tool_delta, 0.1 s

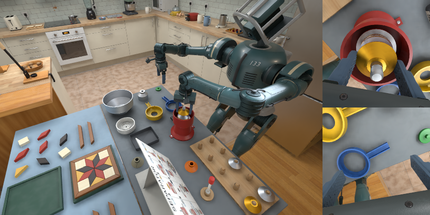R -21 567 1013, -1 100 0, -29 0 96, 110. L 106 601 691, -1 100 1, -96 -1 28, 63. Base. Camera 779, -2 64 77, 100 4 0

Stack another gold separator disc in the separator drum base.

R500500500 L500500518500500500490 B500500500
